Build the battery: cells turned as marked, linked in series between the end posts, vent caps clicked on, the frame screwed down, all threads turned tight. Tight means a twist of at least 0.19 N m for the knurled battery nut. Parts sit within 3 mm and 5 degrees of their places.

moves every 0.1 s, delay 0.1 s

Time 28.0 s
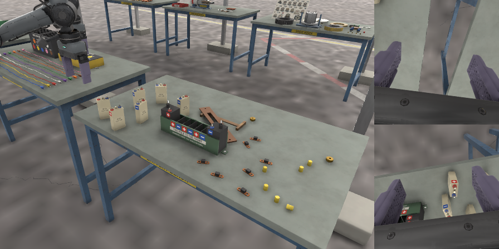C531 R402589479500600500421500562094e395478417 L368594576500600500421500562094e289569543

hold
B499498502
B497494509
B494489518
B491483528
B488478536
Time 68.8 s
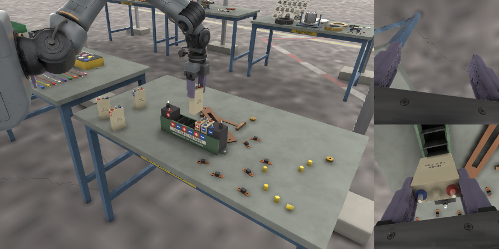C531 R508613493500600500562500578058e442507503 L306629546500600500409500459094e297605461

R500528500
R500521501
R500513501
R501509500
R501508500
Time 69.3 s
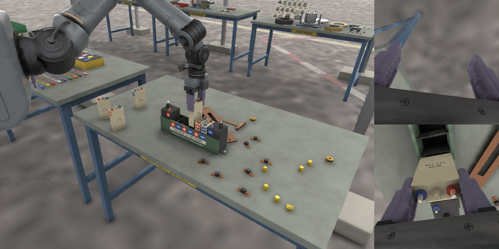C531 R507625493500600500562500578058e446513505 L305629546500600500409500459094e297605461

R500504500
hold
hold
hold
R500508500
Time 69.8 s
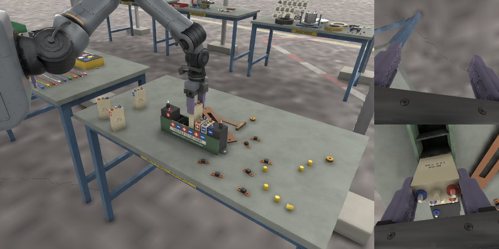C531 R507627493500600500562500578058e447513505 L305629545500600500409500459094e297605461

R500518500
R500525500e512512499
R501527500e513513498
R501523500e510512499
R500515500
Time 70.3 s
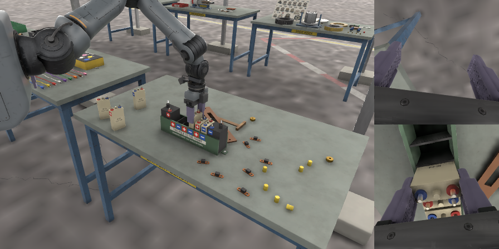C531 R508640493500600500562500578058e452520505 L305629545500600500409500459094e297605461

R500508500
R500505500500500500510
hold
hold
hold
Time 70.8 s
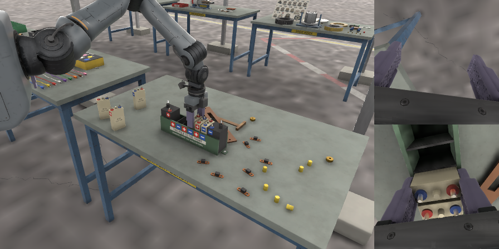C531 R507643493500600500562500578064e453521505 L306629546500600500409500459094e297605461

R500500500
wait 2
R500489500
R500476500500500500508
R499464501
R497458502
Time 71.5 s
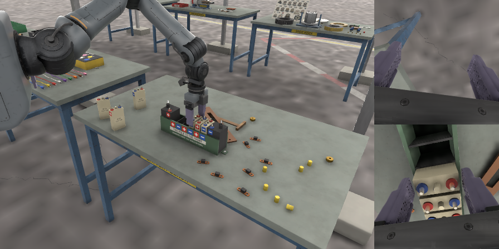C531 R507638493500600500562500578068e451519505 L306629545500600500409500459094e297605461

R483465505500501500500e474475501
R467477508500502500500
R456492511500502501500
R452504513499503501500
R452508513499503500500
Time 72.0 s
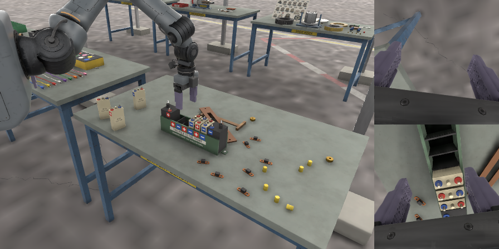C531 R492623497500600500564500577076e431507508 L305629546500600500409500459094e297605461

R452507512500503500500e464492506
R451505512500503500500e464490502
R451503513500503500500
R450504513500503501500
R450505513500503501500
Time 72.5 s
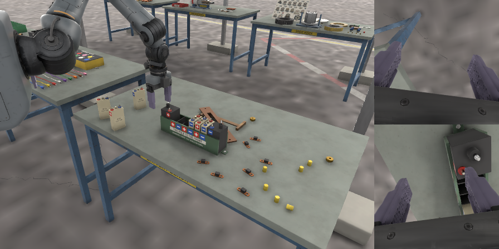C531 R465626504500600500569500573076e410503510 L306629546500600500409500459094e297605461

R451505513500502500500
R451505513500502500500e461496495
R451506513500503500500e463497493
R452506513500503501500e463498491
R454505512500502501500e464500490
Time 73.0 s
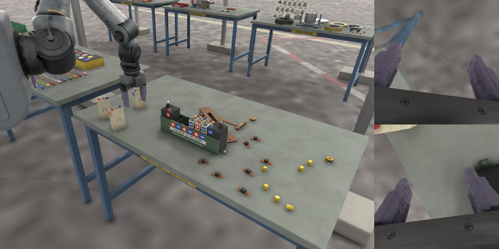C531 R438629511500600500572500569076e388501507 L306629546500600500409500459094e297605461

R458504511500502500500e467500489
R468503508
R479503505
R490501503
hold
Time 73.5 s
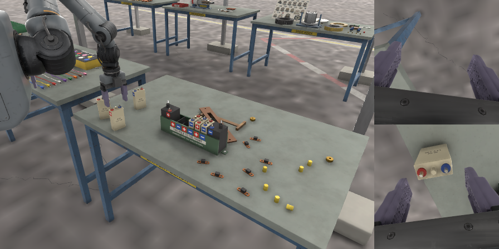C531 R421631515500600500574500567076e376502503 L305629546500600500409500459094e297605461

hold
hold
R500509499
R500518499
R500522500
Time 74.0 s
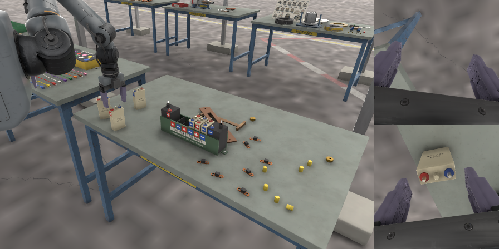C531 R420635515500600500574500567076e377505506 L306629546500600500409500459094e297605461

R501522500e499522516
R501520500e492526514
R500516500e489525510
R499508500e492516505
R500502500
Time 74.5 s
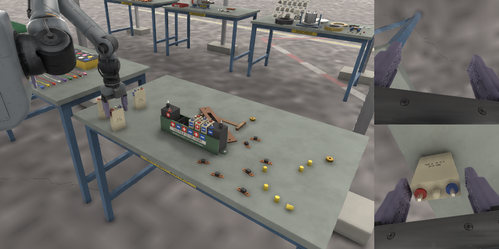C531 R420644515500600500574500567076e373516512 L305629545500600500409500459094e297605461

hold
R500500500500500500460
R500500500500500500460
R500500500500500500460
R500500500
R500500500500500500460
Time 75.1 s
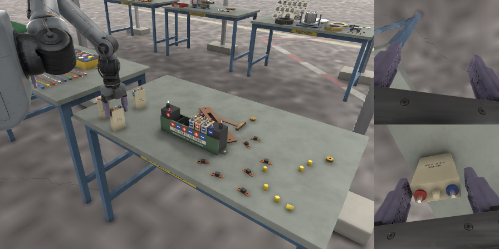C531 R421644515500600500574500567067e373517512 L306629545500600500409500459094e298605461

R500500500500500500490
R500500500500500500490
R500500500500500500490
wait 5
R503490499
R508479498
R520472497500499500500
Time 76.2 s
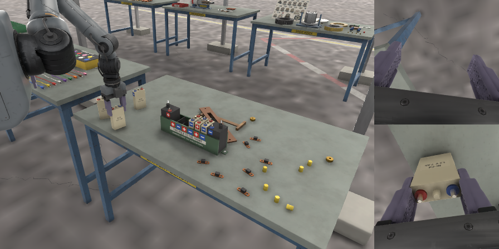C531 R422640515500600500574500567058e374513511 L305629545500600500409500459094e297605461

R531469494500498500500
R538468492500498500500
R541469492500497500500e528480495
R540470491500497500500e529481494
R540470491500497500500e526483494
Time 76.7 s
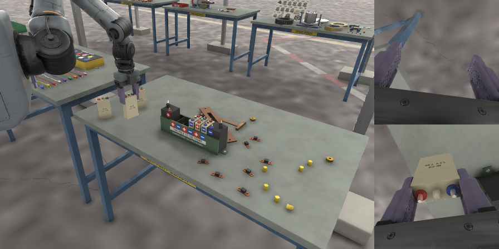C531 R442623511500600500571500571058e387502508 L306629545500600500409500459094e298605461

R541471492500497499500e525486493
R543473492500497499500
R544477491500497500500
R546481490500497500500
R548487490
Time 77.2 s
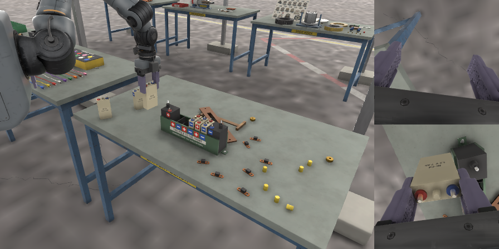C531 R465610506500600500566500575058e403497506 L305629545500600500409500459094e297605461

R549492489500498499500
R550495489500497499500e543504498
R549498490500497500500e544505495
R546499490500497500500e541507494
R542500491e536508494
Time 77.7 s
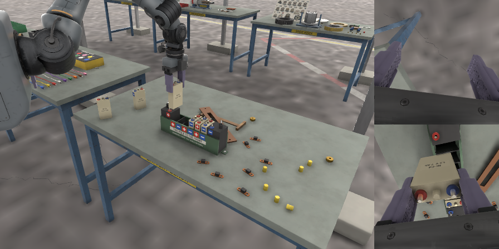C531 R492608500499600500562501578058e426500504 L306629545500600500409500459094e298605461

R531501493e526506496
R518503496e517505497
R508502499
hold
hold
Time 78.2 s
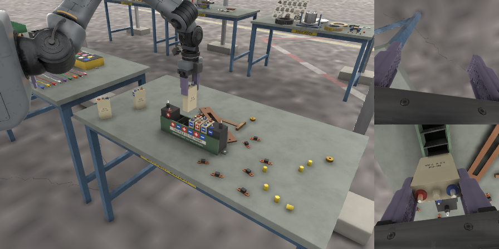C531 R501609498500600500562500578058e435502503 L305629545500600500409500459094e297605461

hold
hold
R500512500
R500524500
R500530500500499500500
R501528500
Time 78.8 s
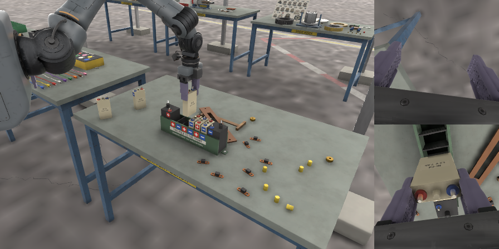C531 R501618498500600500562500579058e438507505 L305629545500600500409500459094e297605461

R500521500
R500514500
R500509500
R500507500
R501504500
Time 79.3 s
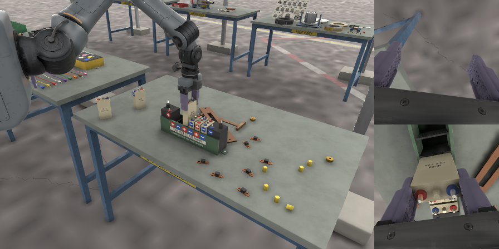C531 R501627498500600500561500579058e441511507 L305629545500600500409500459094e297605461

hold
hold
hold
R500508500e504502499
R500518500e508508500
R500525500e510513502
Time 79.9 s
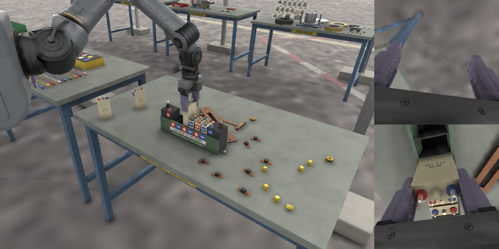C531 R501630498500600500561500579058e444514507 L305629546500600500409500459094e297605461

R500527500e512515502
R500522500
R500515500
R501508500
R500505501500500500510
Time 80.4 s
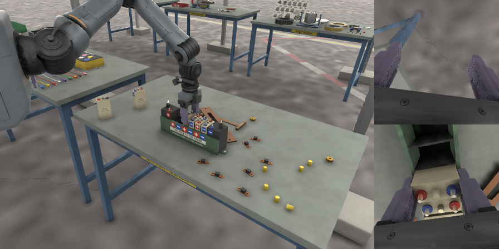C531 R501642498500600500561500579058e448520508 L306629546500600500409500459094e298605461

hold
R500500500
hold
hold
hold
